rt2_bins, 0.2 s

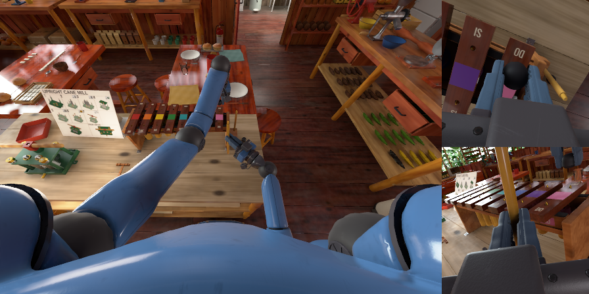R 507 -40 1048, 70 71 9, 72 -69 -7, 10. L 724 8 1074, 23 4 -97, 19 -98 0, 28. Base. Head 0 57. Camera 99 -2 1604, 54 0 -84, 0 -100 0

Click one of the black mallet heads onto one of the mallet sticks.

0 128 128 128 128 128 128 254 128 128 128 128 128 128 251 128 106 128 128 128
